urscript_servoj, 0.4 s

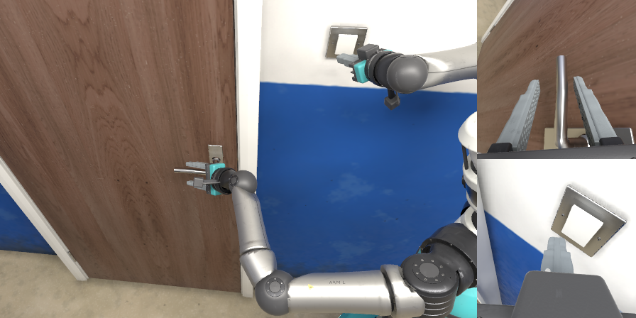R joints 150 9 -102 85 -96 95 -107, 459 -23 1355, 84 -32 -44, -25 -95 20, 0. L joints 74 54 -70 87 -145 54 115, 645 326 1021, 85 16 -50, 53 -40 75, 44. Torso joints 215. Camera 4 650 1900, 51 -40 -76, -63 -78 -2
servoj([2.6117, 0.1624, -1.7851, 1.4885, -1.6731, 1.6606, -1.8649]) # right
rq_move(255) # right
servoj([1.2893, 0.9475, -1.2230, 1.5160, -2.5264, 0.9394, 2.0078]) # left
rq_move(115) # left
set_torso([0.215])

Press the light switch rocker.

servoj([2.6301, 0.1635, -1.8242, 1.4998, -1.7579, 1.6432, -1.8700]) # right
rq_move(254) # right
servoj([1.3062, 1.0826, -1.2083, 1.7800, -2.5050, 1.0617, 2.0755]) # left
set_torso([0.216])
